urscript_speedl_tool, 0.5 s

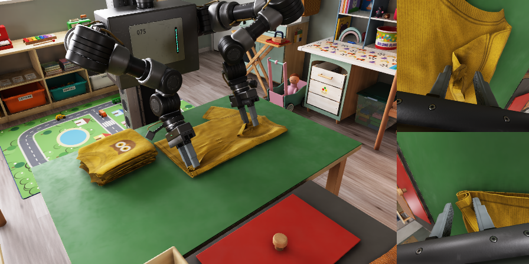R -48 592 782, 37 77 -52, -45 64 63, 36. L 165 594 1021, 27 89 -38, 52 -46 -72, 40. Base. Camera 626, -3 52 85, 100 5 0

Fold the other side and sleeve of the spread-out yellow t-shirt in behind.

speedl(in_tool([0.001, -0.003, 0.000, -0.05, 0.00, 0.00]), a=5) # right
rq_move(172) # right
speedl(in_tool([0.000, 0.004, 0.001, 0.06, 0.00, 0.00]), a=5) # left
rq_move(162) # left
set_base([0.000, 0.000, 0.000])
